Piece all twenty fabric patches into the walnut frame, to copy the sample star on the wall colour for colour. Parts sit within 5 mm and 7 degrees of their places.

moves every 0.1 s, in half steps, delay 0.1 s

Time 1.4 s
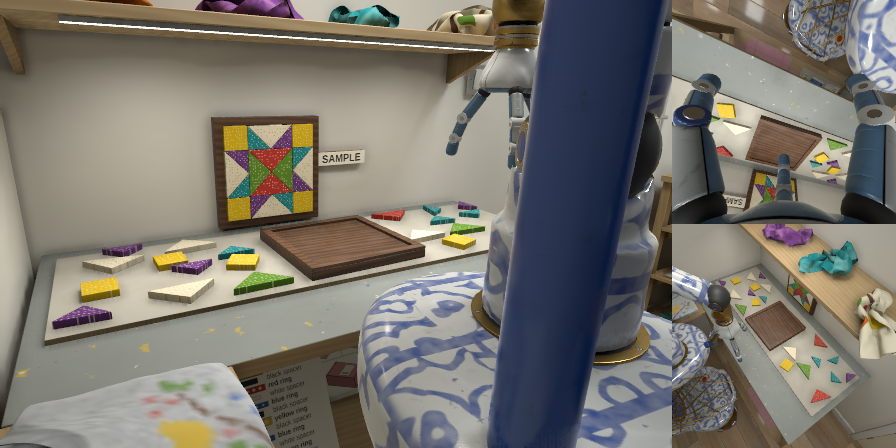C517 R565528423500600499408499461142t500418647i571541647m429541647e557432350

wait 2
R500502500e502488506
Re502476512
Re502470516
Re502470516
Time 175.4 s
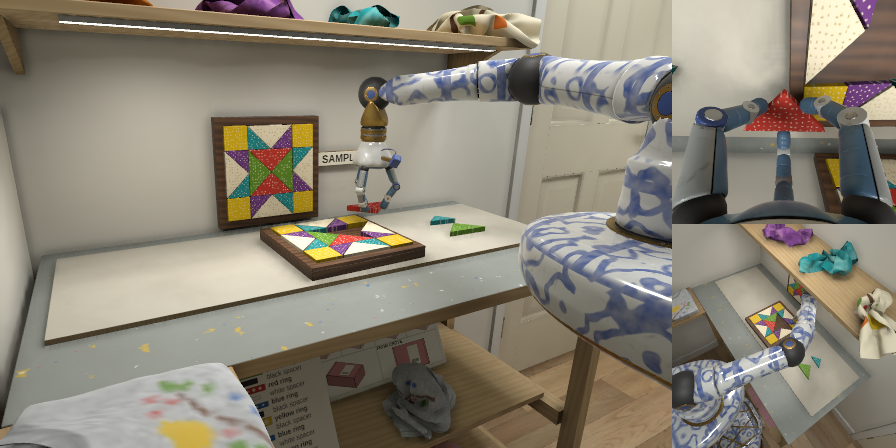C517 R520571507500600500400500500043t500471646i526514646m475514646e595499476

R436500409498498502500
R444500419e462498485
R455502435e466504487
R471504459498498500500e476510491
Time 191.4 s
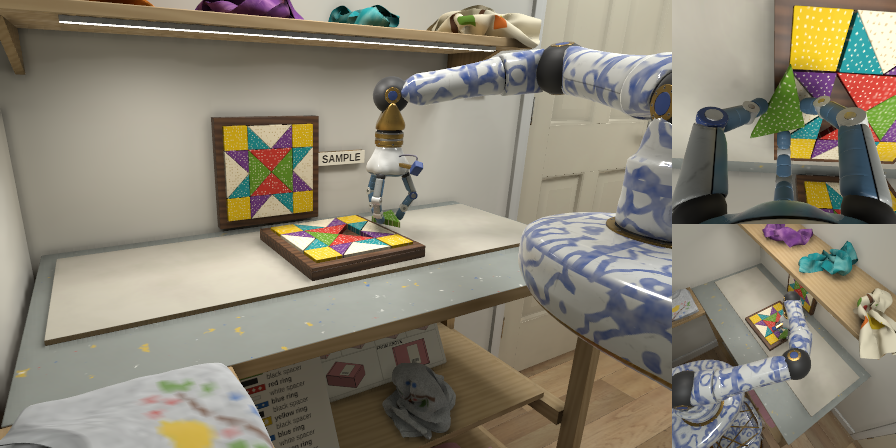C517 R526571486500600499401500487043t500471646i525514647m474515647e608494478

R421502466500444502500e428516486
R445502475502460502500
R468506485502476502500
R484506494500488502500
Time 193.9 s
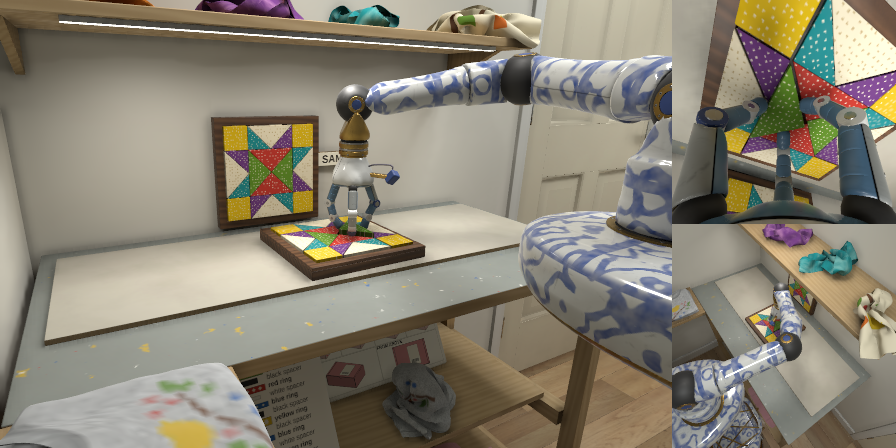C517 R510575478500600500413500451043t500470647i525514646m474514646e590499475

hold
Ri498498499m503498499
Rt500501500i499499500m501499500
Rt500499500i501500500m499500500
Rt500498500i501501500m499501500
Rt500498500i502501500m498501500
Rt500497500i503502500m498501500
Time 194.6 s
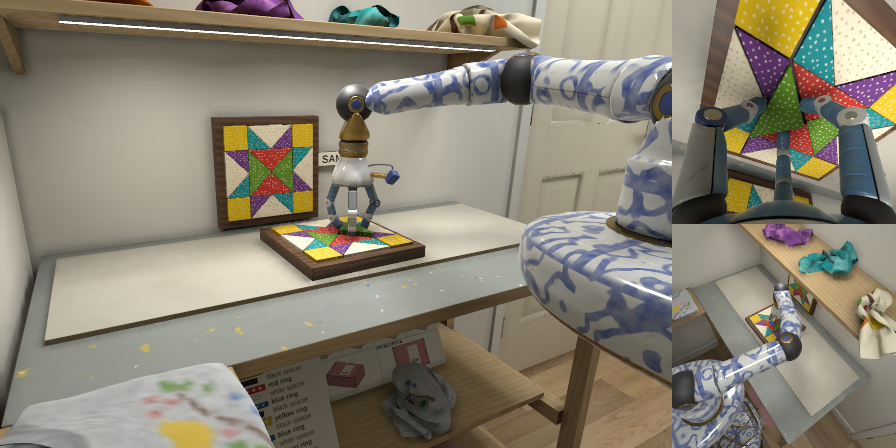C517 R509575478500600500413500451046t500468647i526514646m473515646e590499475

Rt500495500i506504500m495503500
Rt500490500i511507500m491506500
Ri512508500
Ri511507500
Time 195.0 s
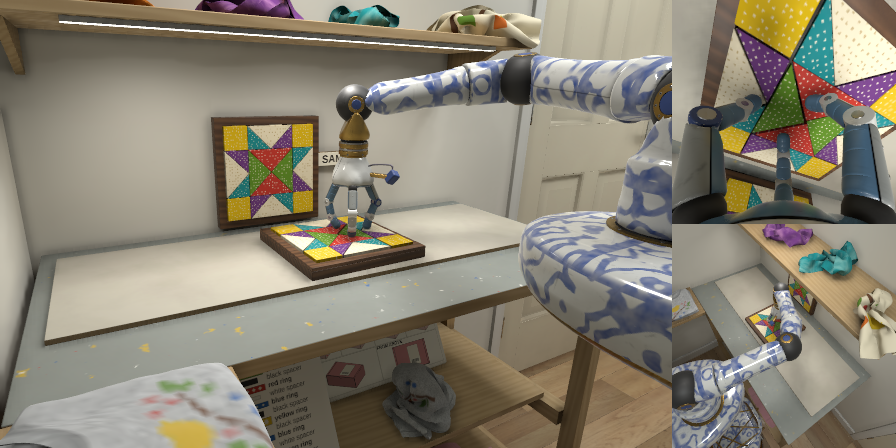C517 R510575478500600500413500451061t500461647i533519646m467518646e590499475

hold
Ri504503500
R500496500m499501500
R500482500i500501500
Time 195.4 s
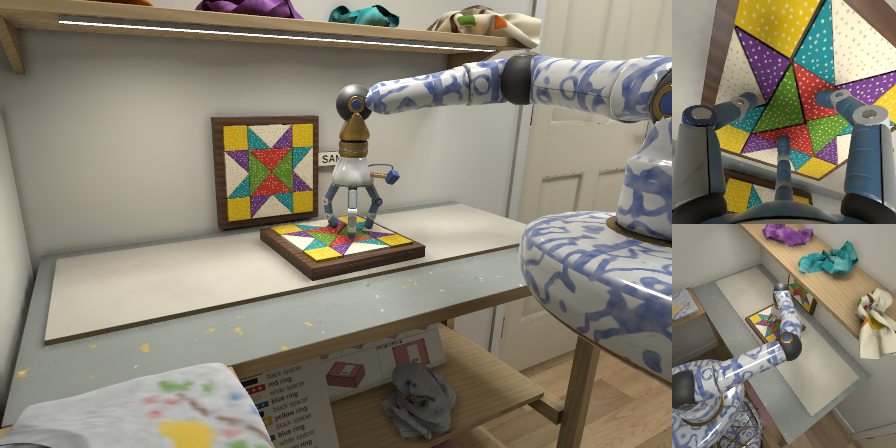C517 R510575478500600500413500451073t500458647i542524646m463521646e590499475

R502466502498498500500i497498500
R516454510498488500500i496497500
R534454521500476500500i496497500e536478507
R555470535500464500500e554492513
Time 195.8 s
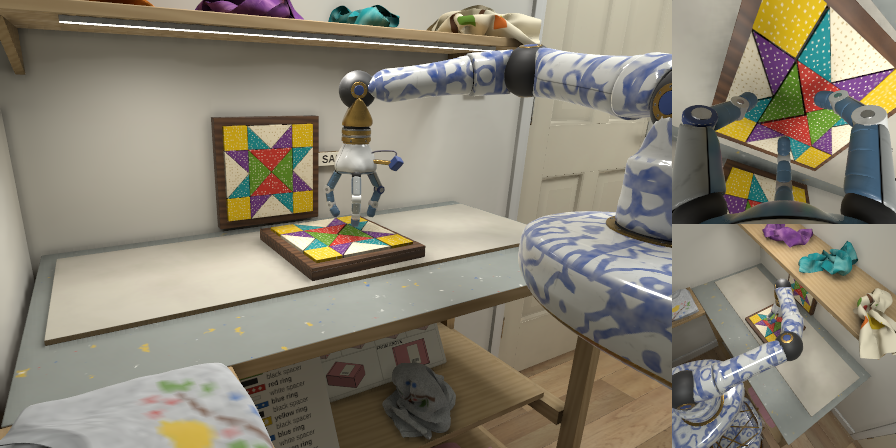C517 R512567480500600500416499445071t500458647i539523646m463521646e592496475

R571488546500454500500e568500515
R583496554500446500500e576502514
R589498556500440498500e578502510
R581494552500446498500e568502505
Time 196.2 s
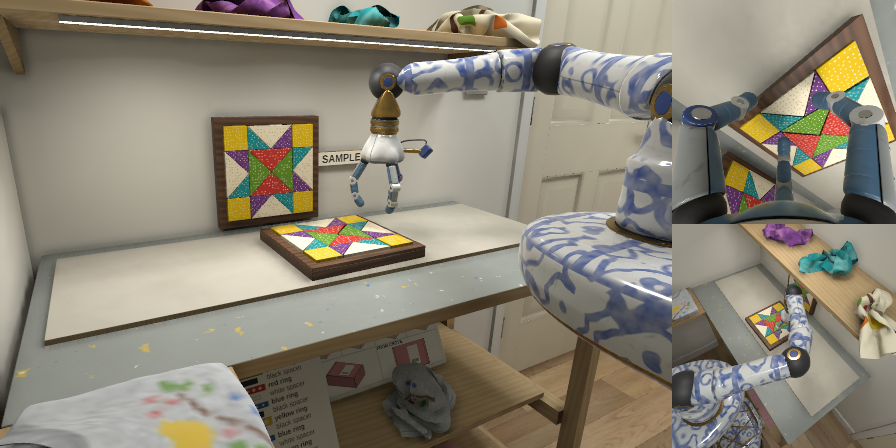C517 R528564490499600500442499419070t500458647i538522646m463521646e606495478

R563492541500458498500
R541498527500472498500
R524504515500484500500
R510506506
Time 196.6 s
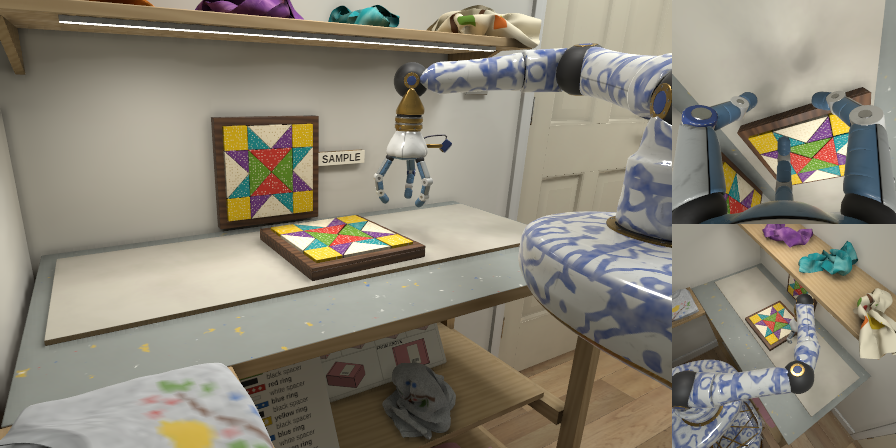C517 R540564498499600500467499406070t500457647i538522646m463521646e618495478

hold
R500502500500500498500
hold
hold
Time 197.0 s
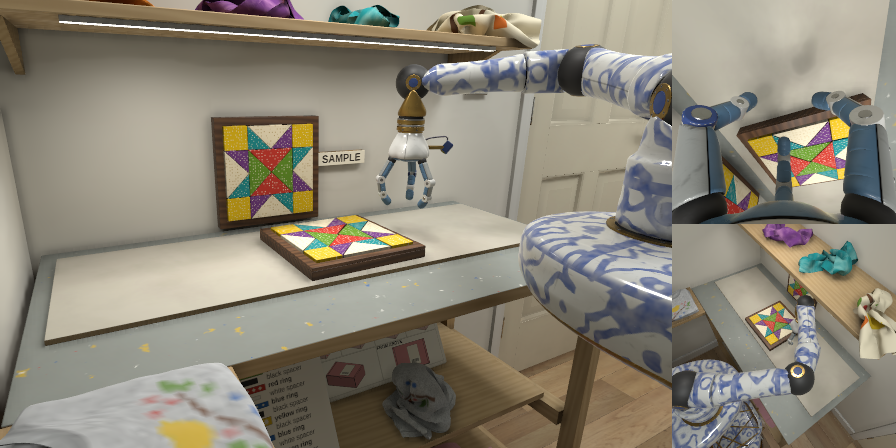C517 R541564498500600499469499405070t500457647i538522646m463521646e619495478

hold
R482526494t500506499i496498500m504498500
R460550485e466530503
R438538479i496498500m504498500e448526501
R423512472t500504500i496498500m504498500e432516497
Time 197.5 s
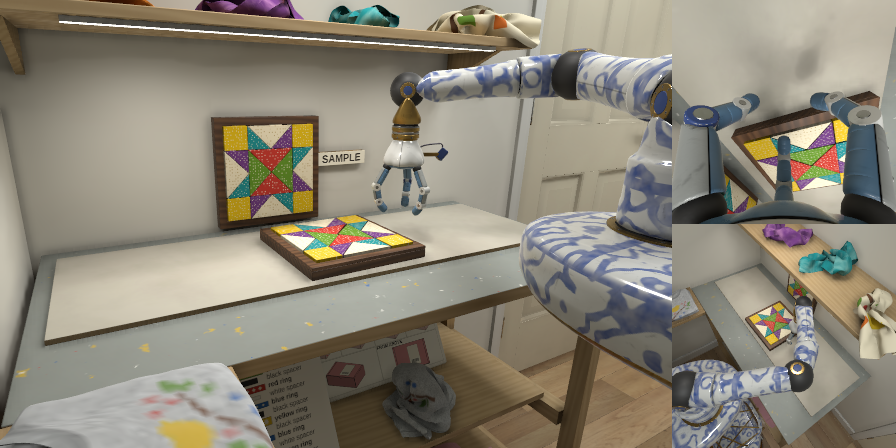C517 R537570497500600499469499405064t500462646i535521646m465520646e615498479

R409500466t500504500i496498500m504498500
R399500464t500504500i496498500m504498500
R397498462502500502500t500504500i496497500m504498500e402508478
R399496462t500504500i496497500m504498500e405512472
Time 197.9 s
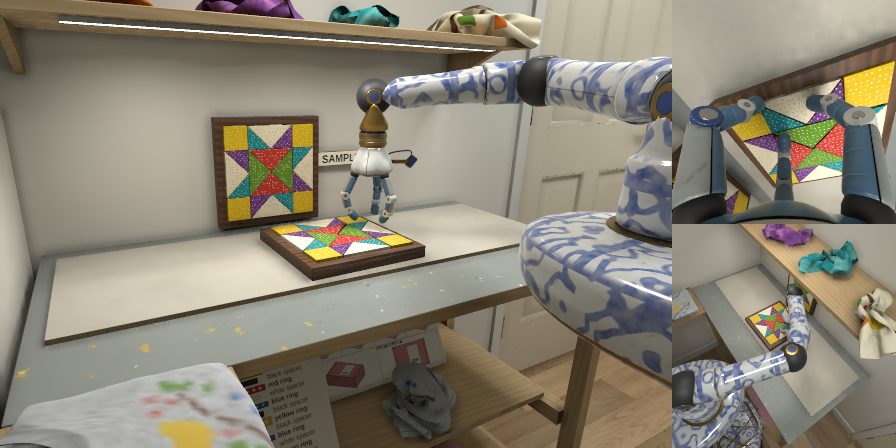C517 R517572490501600499469499405054t500466646i531518646m469518646e597500477

R411494468t500504500i496498500m504498500
R429492474t500504500i496498500m504497500
R454496483t500504500i496498500
R476504491t500504500i496498500m503497500
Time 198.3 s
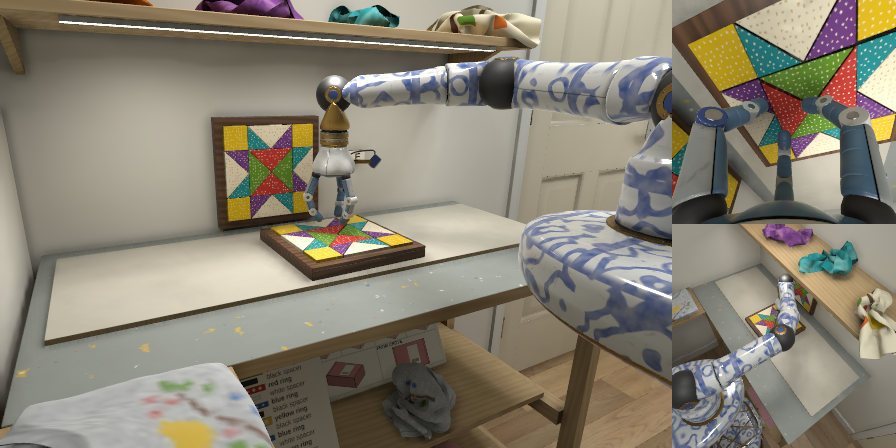C517 R498571483500600499469499405044t500471646i527516646m474516646e578501470

R490506498t500504500i496498500m504498500
Rt500504500i496498500m504498500
Rt500504500i496498500m504498500
Rt500504500i496497500m504498500
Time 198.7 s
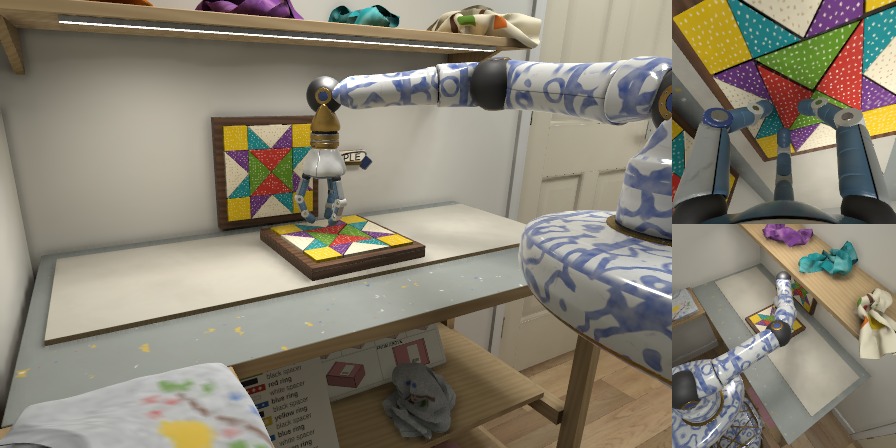C517 R495571482500600500469500405034t500476646i522513646m478513646e575502468

Rt500504500i496497500m504498500
Rt500504500i496497500m504498500
Rt500504500i496498500m504498500
Rt500504500i496498500m504498500
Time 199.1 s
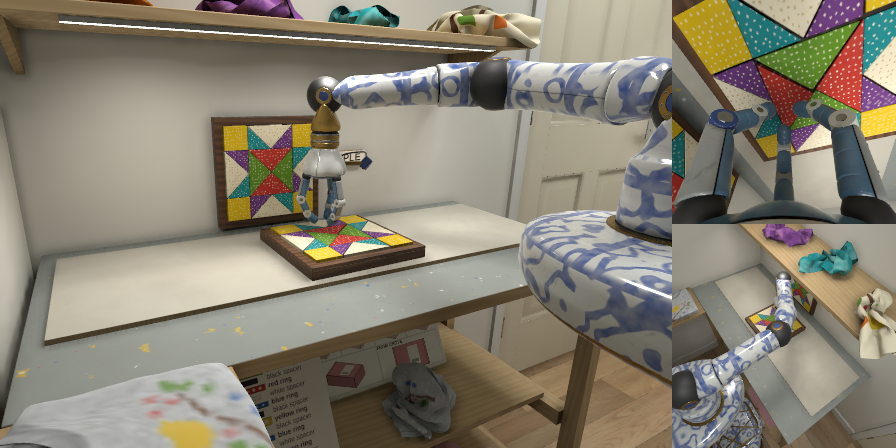C517 R495571482500600500469500405024t500481646i517510646m482510646e575502468

Rt500504500i496498500m504498500
Rt500504500i496498500m504497500
R502506500t500504500i496498500m504497500
R502516500t500504500i496497500m504497500
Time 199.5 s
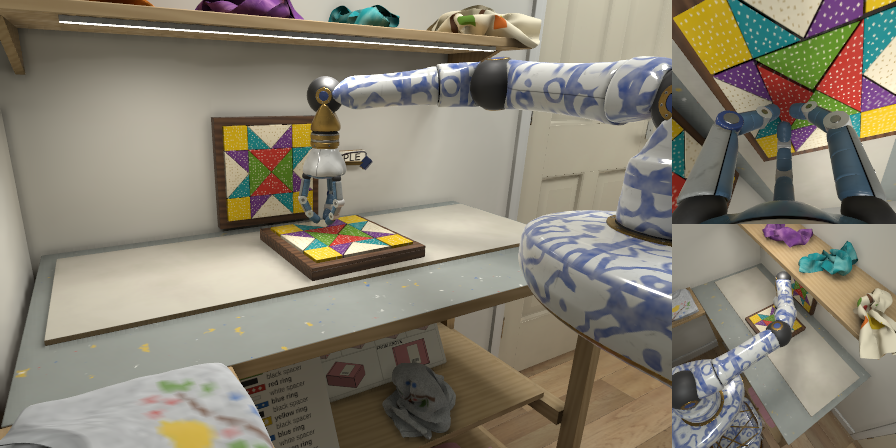C517 R495571482500600500469500405014t500486646i513508647m487508646e575502468

R500520500t500501500i498499499m502499499
R500518500t500503499i495497498m505497498
R502512500t500501500i498499499m502499499
R504506500t500503499i496498498m504498498
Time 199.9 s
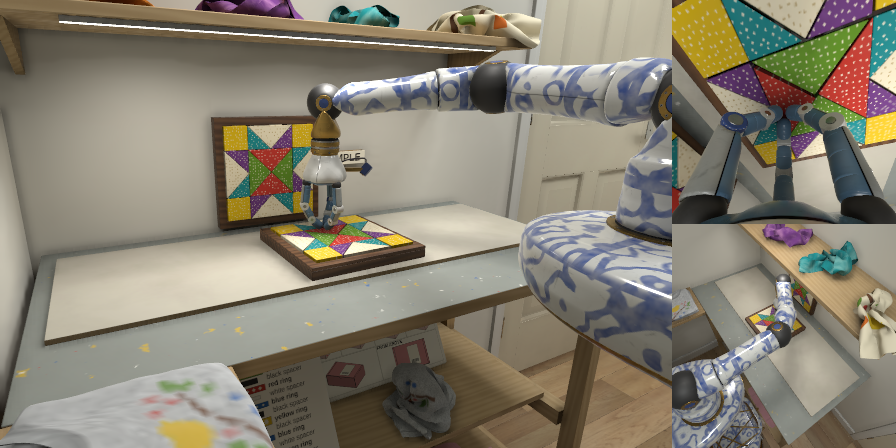C517 R495575482500600500469500405005t500490646i509505646m491505646e575503469

R504504500
R506504500
hold
R506504500
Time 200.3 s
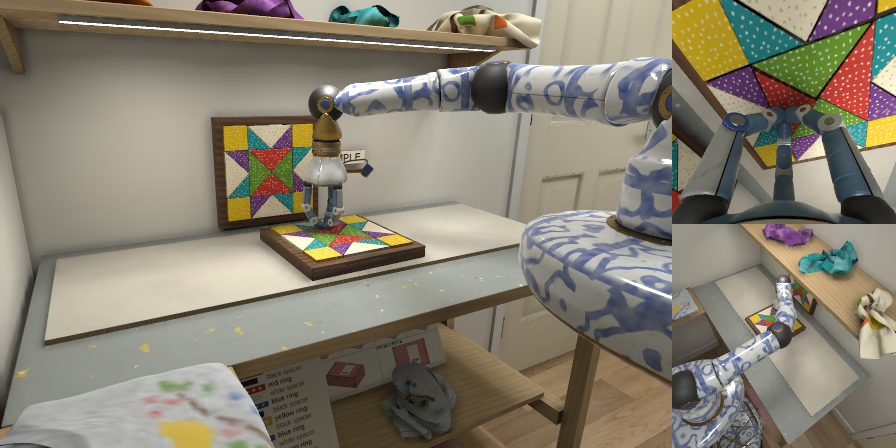C517 R496576482500600500469500405000t500493645i507505645m493504645e576503469

R506502500e508510504
R508502500e508508504
R506504500i498498499
R506502500
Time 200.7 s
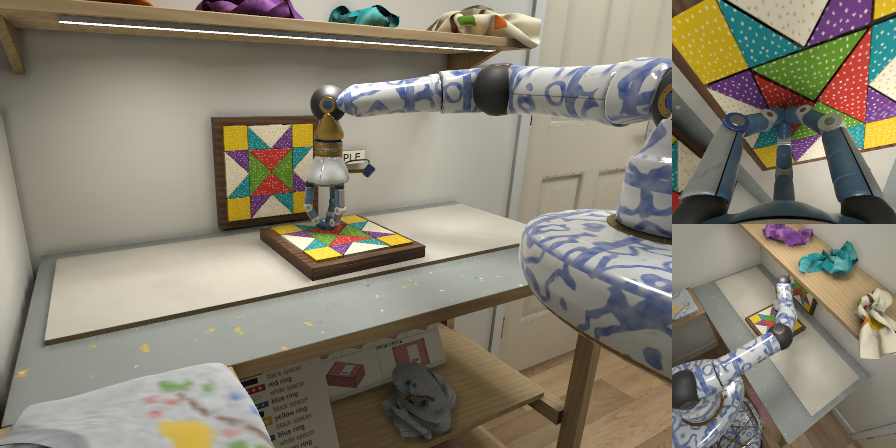C517 R497576482499600500469500405000t500493645i507505645m493504645e577504470

R506502500
R506504500
R506504500
R506502502
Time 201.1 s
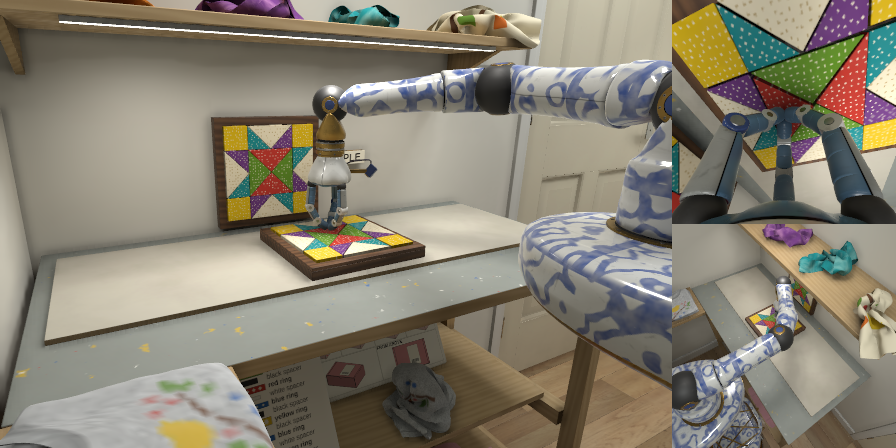C517 R497576482499600500469500405000t500493645i507504645m493504645e578504470

R506496502
R504488502
R502476500
R500466500
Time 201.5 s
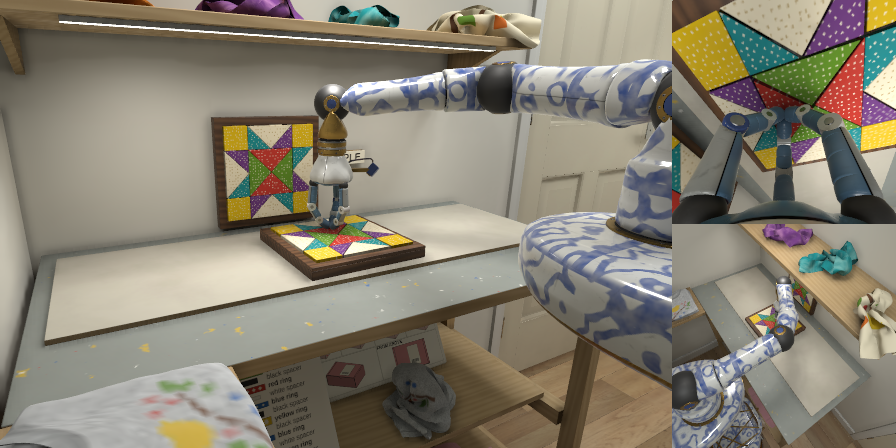C517 R498574482500600500469500405000t500492645i507504645m493504645e579503471

R500472500t500499501i501501501m499501501
Rt500501499i498499499m502499499
Rt500502499
Rt500499501i501500501m499500501
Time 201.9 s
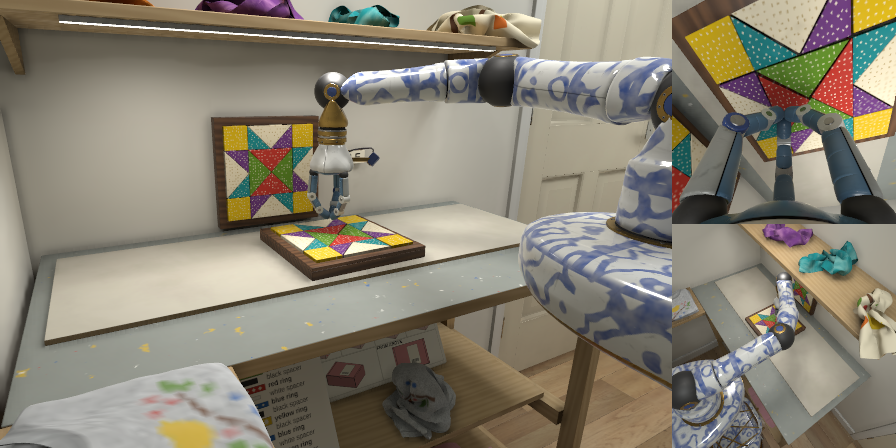C517 R498569482500600500469500405002t500491646i507505645m492505645e579500470

Rt500496502i503502502m497502502
R500488500t500491501i508504501m492504501
R500472500t500486500i512507500m488507500
R510470502t500484500i515508500m485508500
R526484509t500483500i516509501m484509501e528498513
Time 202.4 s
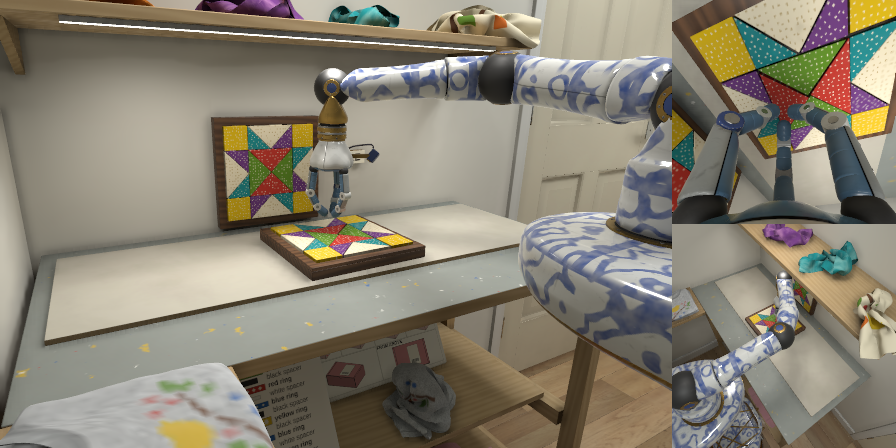C517 R498567482500600500469500405016t500483647i513508646m486508646e579499470

R548494517t500482500i517510501m484510501
R565498525t500485500i514508500m486508500
R581498532t500490500
R589500534e586494522
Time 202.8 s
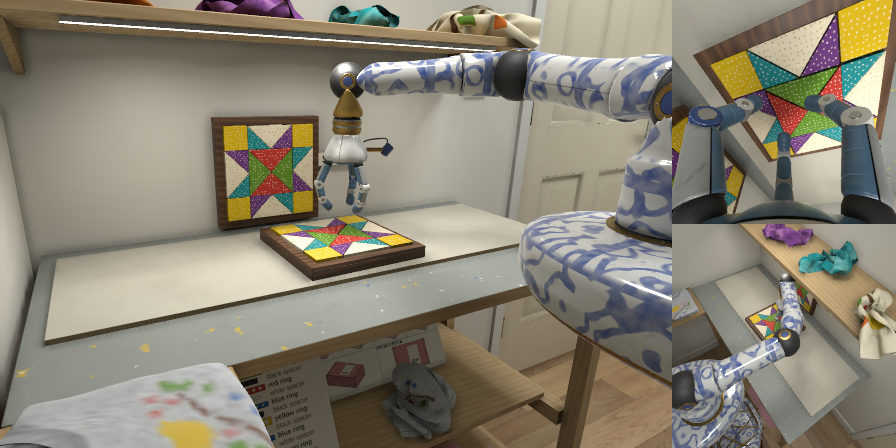C517 R508564486499600500469500405060t500461647i532519647m468519647e589497474

R595500536e588504520
R595500536i501501500m499501500
R585498532
R573492528
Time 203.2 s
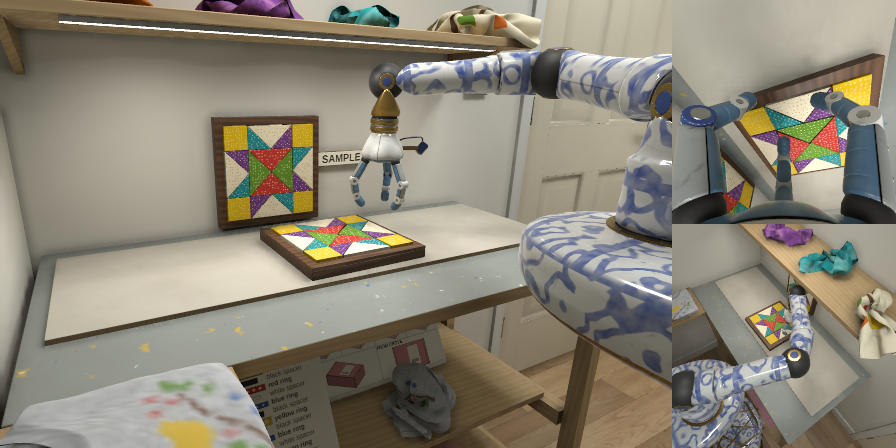C517 R528564493499600500469500405069t500457647i537521647m463521646e609496478

R554494521e542500501
R532502513
R514506504
R504504502
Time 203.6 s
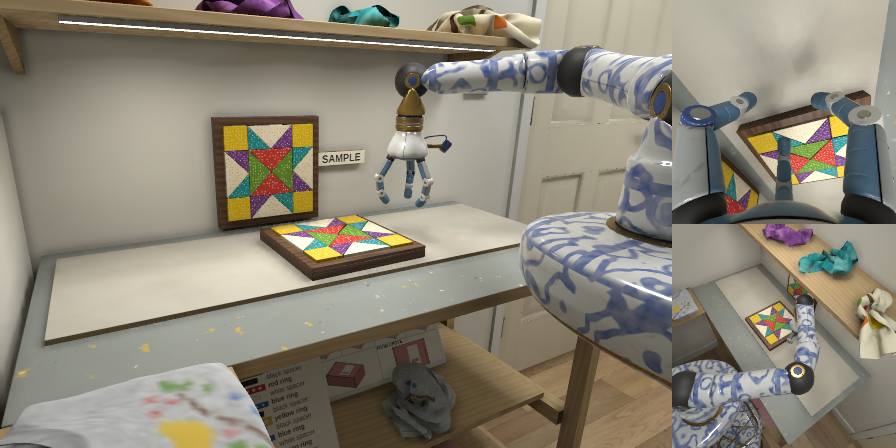C517 R540564498499600500469500405070t500457647i537521647m463521646e619495479

hold
hold
hold
hold
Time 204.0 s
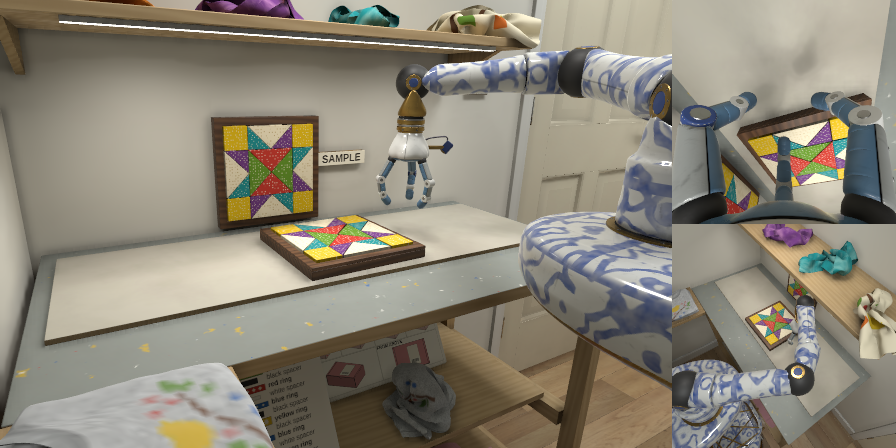C517 R541564498500600500469500405070t500457647i537521647m463521646e620496479

hold
hold
hold
hold
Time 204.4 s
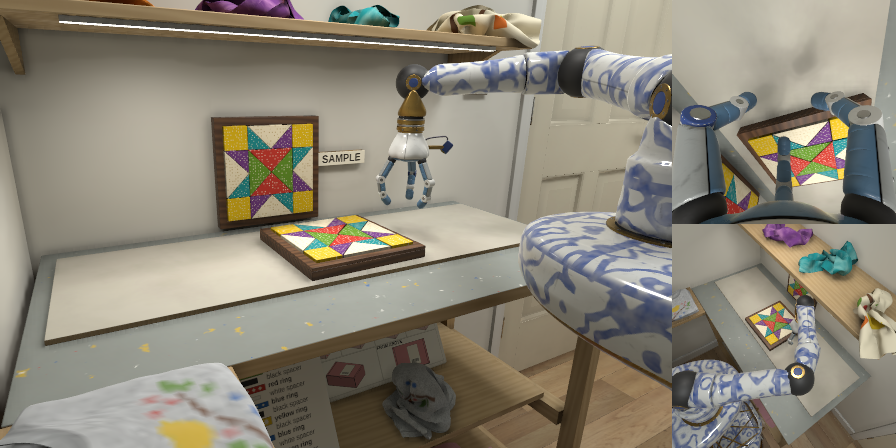C517 R541564498500600500469500405070t500457647i537521647m463521646e620496479

hold
hold
